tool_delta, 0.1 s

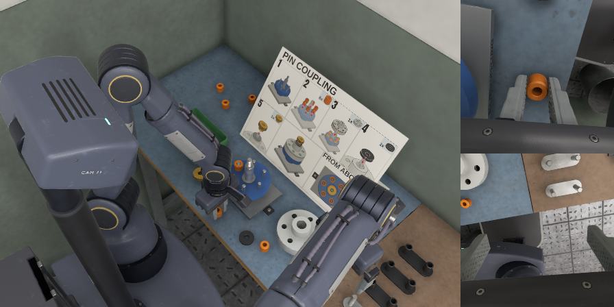R 208 857 374, 0 100 0, 57 0 -82, 110. L -34 1112 632, -1 100 0, -71 0 -70, 23. Base. Camera 1133, 0 80 59, 100 0 0

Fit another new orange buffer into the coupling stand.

R500500500500500500500 L502497469500500501488 B500500500
